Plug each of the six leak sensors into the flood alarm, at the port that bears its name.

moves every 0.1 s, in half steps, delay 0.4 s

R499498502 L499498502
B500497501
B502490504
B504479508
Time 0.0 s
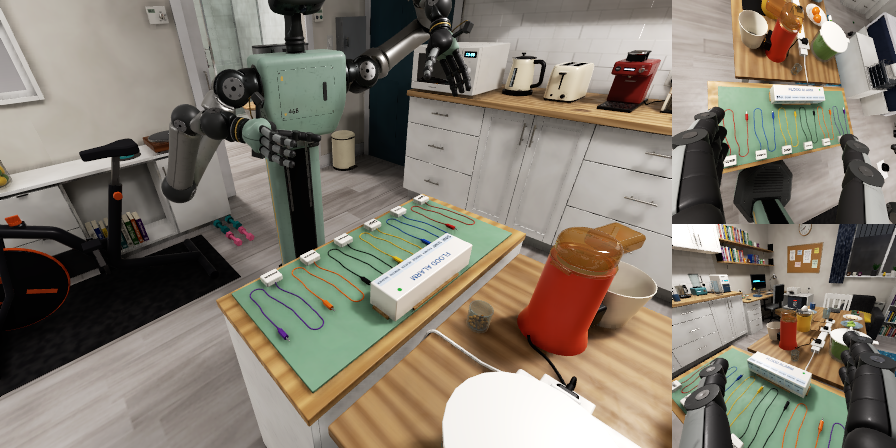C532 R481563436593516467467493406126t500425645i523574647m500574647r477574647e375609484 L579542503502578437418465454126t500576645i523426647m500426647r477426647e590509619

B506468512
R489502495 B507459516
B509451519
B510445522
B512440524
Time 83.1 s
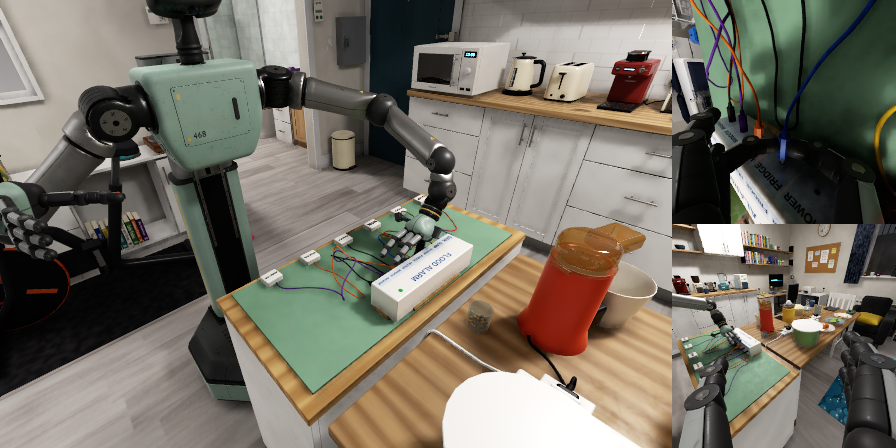C532 R401563359598516490491493401126t500425645i523574647m500574647r477574647e305600418 L546649430451572450556569545005t500512628i523422645m500489630r477422645e536565520

L500500500500500500500
L496500505500500500500
L495500506500500500500
L496498505
hold
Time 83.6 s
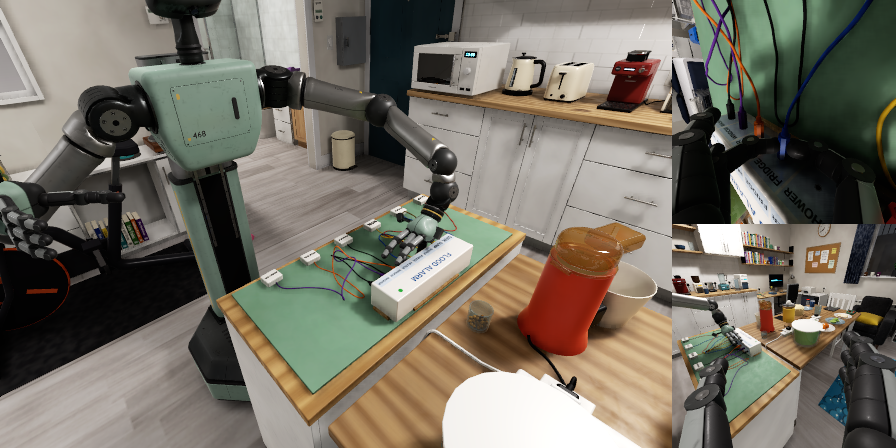C532 R401563360598516490491493401126t500425645i523574647m500574647r477574647e305600418 L547649429451572450556569545005t500512628i523422645m500489630r477422645e536565518

hold
Lt500486491m500523484
L496498505t500496498m500508497
Lt500501500m500501500
L494498504m500499500
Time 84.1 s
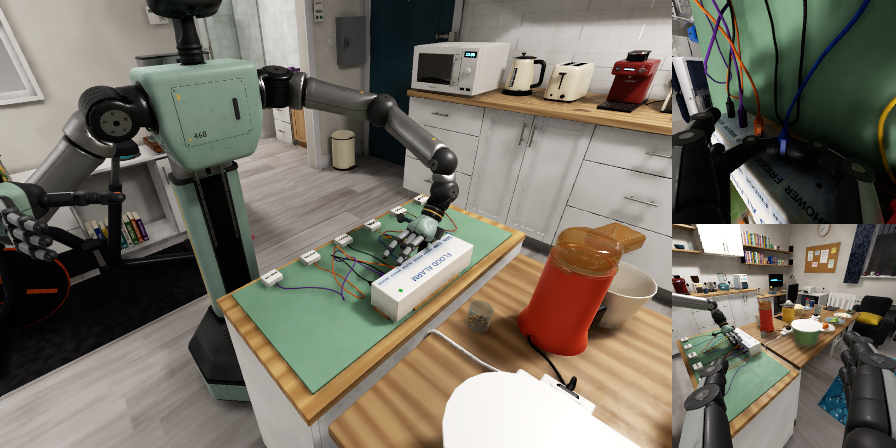C532 R402563359598516490491493401126t500425645i523574647m500574647r477574647e305600418 L547649429451572450556569545005t500512628i523422645m500489630r477422645e536565520

Lt500501499
Lm500499499
L497500503498500499500t500503499m500497499
Lt500506500i500491495m500494500r500491495
Lt500507500i500483491m500494500r500484491
Lt500504501i500483491m500496500r500483490
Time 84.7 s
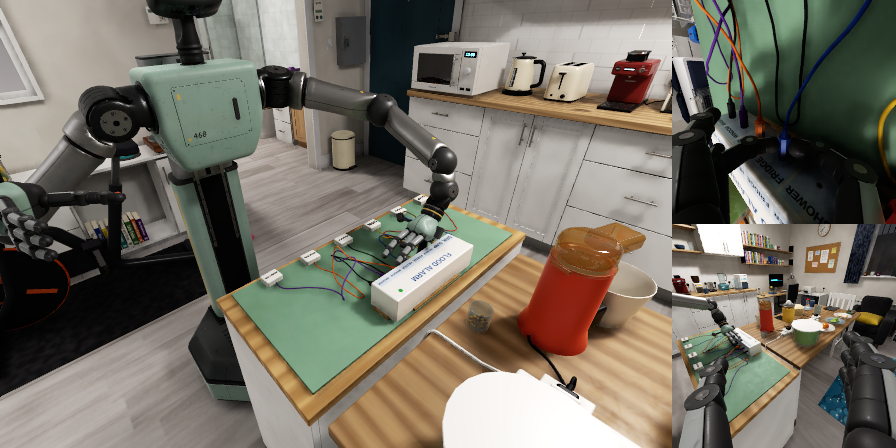C532 R402563359598516490491493401126t500425645i523574647m500574647r477574647e305600418 L546649430451572450556569545009t500514629i523422645m500488631r477422645e536565520

Li500487492m500499500r500485490
Li500491492r500490492
Li500495495r500493494
hold
Li500496497
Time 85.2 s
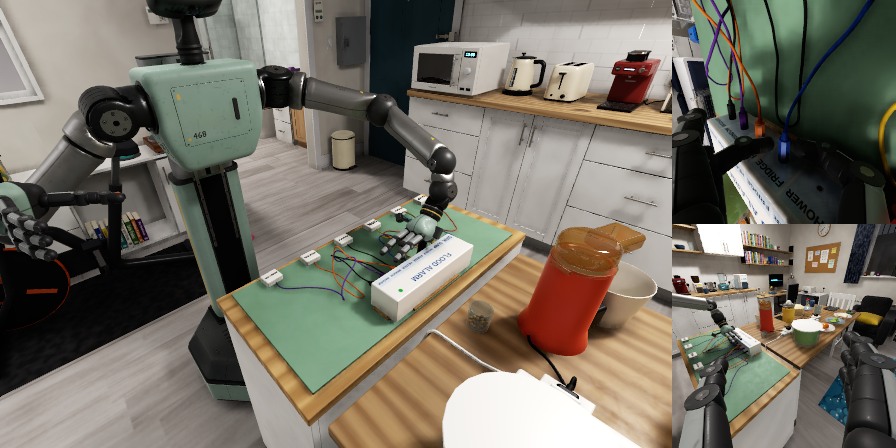C532 R401563359598516490491493401126t500425645i523574647m500574647r477574647e305600418 L546649430451572450556570545021t500520628i523406636m500482630r477407637e536565521

L498498504
hold
L496498505i500496496
L494498508i500496496
L487498514
